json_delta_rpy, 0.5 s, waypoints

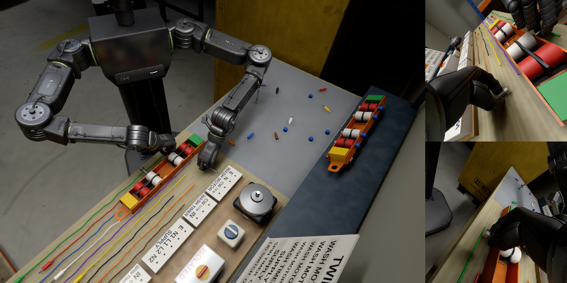R 415 17 891, 7 4 -100, -43 90 0, 7, tips 11 27 105, 20 45 106, 5 47 106, -9 36 47, -18 35 43. L 510 138 876, 0 0 -100, -59 81 0, 15, tips 12 -25 105, 20 -53 105, 5 -53 105, -8 -34 55, -18 -33 50. Base. Camera 1046 -38 1748, -57 22 -79, 35 94 1

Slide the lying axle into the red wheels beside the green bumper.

{"right": {"position": {"x": 1.3, "y": 0.9, "z": 0.2}, "rotation": {"roll": 0.1, "pitch": -0.2, "yaw": -0.1}, "grip": 0.28, "thumb": {"thumb_x": 0.9, "thumb_y": -4.9, "thumb_z": -1.0}, "index": {"index_x": -0.1, "index_y": 11.6, "index_z": -0.6}, "middle": {"middle_x": 0.0, "middle_y": 10.2, "middle_z": -0.1}, "ring": {"ring_x": 0.0, "ring_y": -1.5, "ring_z": 4.1}, "little": {"little_x": -0.1, "little_y": -1.5, "little_z": 3.9}}, "left": {"position": {"x": -2.3, "y": -1.6, "z": -5.7}, "grip": 0.00, "thumb": {"thumb_x": 0.1, "thumb_y": -8.8, "thumb_z": 0.3}, "index": {"index_x": 0.1, "index_y": 9.3, "index_z": 0.1}, "middle": {"middle_x": 0.0, "middle_y": 9.9, "middle_z": 0.1}, "ring": {"ring_x": 0.0, "ring_y": 0.0, "ring_z": 0.1}, "little": {"little_x": 0.5, "little_y": 0.0, "little_z": -0.5}}}
